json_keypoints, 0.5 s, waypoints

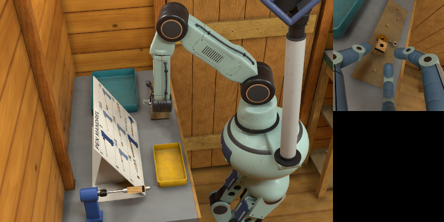R 315 -278 78, -2 -82 -58, -100 3 0, 36, tips 0 -40 147, 16 10 146, -16 10 146. Base. Camera 406 1197 1219, -6 -77 -63, -99 10 -3
{"arm": {"points": [317.3, -179.4, 146.6, 342.6, -278.3, 77.6, 286.8, -276.7, 77.4], "thumb": [0.0, -39.6, 146.7], "index": [16.5, 9.6, 146.4], "middle": [-16.5, 9.5, 146.2]}, "base": [0.0, 0.0, 0.000]}

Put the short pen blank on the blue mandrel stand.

{"arm": {"points": [319.8, -208.8, 113.2, 344.3, -307.9, 44.3, 288.6, -305.8, 44.1], "thumb": [0.0, -39.1, 146.7], "index": [16.4, 9.5, 146.5], "middle": [-16.4, 9.5, 146.3]}, "base": [0.0, -0.1, 0.000]}
